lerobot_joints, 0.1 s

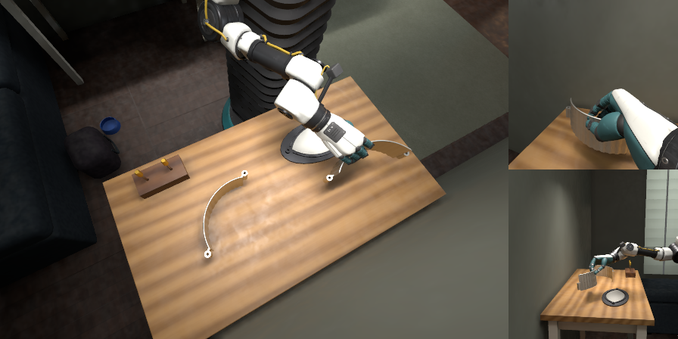R joints 2 23 100 50 -34 17, 542 -261 142, 43 60 -67, 90 -28 33, 0, tips 18 43 123, 21 57 126, 2 50 124, -12 50 122, -27 61 108. Torso joints 432. Base. Camera 545 -677 693, -24 27 -93, 68 73 3
{"j1.pos": 2.1, "j2.pos": 23.5, "j3.pos": 100.1, "j4.pos": 50.0, "j5.pos": -34.3, "j6.pos": 17.5, "grip.pos": 0, "thumb_x.pos": 17.6, "thumb_y.pos": 43.3, "thumb_z.pos": 122.7, "index_x.pos": 21.0, "index_y.pos": 57.5, "index_z.pos": 125.5, "middle_x.pos": 1.7, "middle_y.pos": 49.9, "middle_z.pos": 124.2, "ring_x.pos": -12.4, "ring_y.pos": 49.6, "ring_z.pos": 121.9, "little_x.pos": -27.4, "little_y.pos": 61.1, "little_z.pos": 108.4, "t1.pos": 431.9, "forward.pos": 0.0, "left.pos": 0.0, "turn_left.pos": 0.0}

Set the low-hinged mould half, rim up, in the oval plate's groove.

{"j1.pos": -8.8, "j2.pos": 28.4, "j3.pos": 109.1, "j4.pos": 55.1, "j5.pos": -28.6, "j6.pos": 14.6, "grip.pos": 0, "thumb_x.pos": 15.6, "thumb_y.pos": 76.3, "thumb_z.pos": 102.7, "index_x.pos": 19.2, "index_y.pos": 32.5, "index_z.pos": 112.7, "middle_x.pos": 4.7, "middle_y.pos": 38.9, "middle_z.pos": 117.2, "ring_x.pos": -12.5, "ring_y.pos": 49.9, "ring_z.pos": 122.0, "little_x.pos": -27.3, "little_y.pos": 61.2, "little_z.pos": 108.4, "t1.pos": 432.0, "forward.pos": 0.0, "left.pos": -0.1, "turn_left.pos": 0.0}
